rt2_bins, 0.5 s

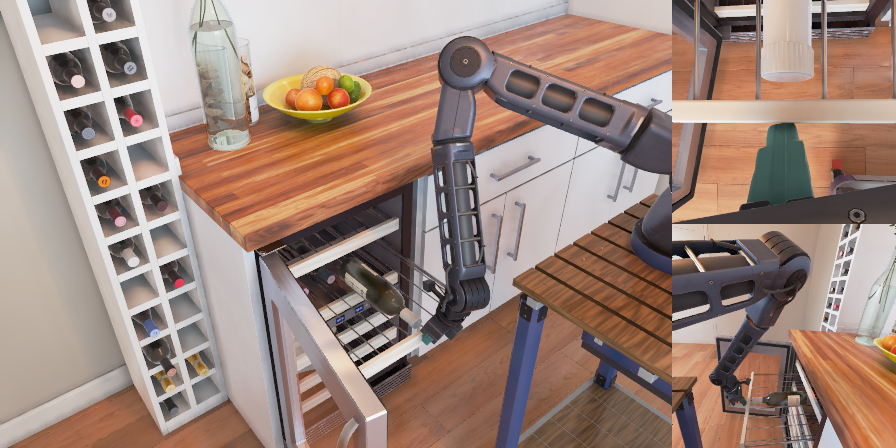R 465 370 591, 41 9 -91, 21 -98 0, 0. Camera -268 1138 1651, 68 -47 -56, -59 -81 -4

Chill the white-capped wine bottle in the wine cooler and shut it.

0 203 128 126 133 105 127 255
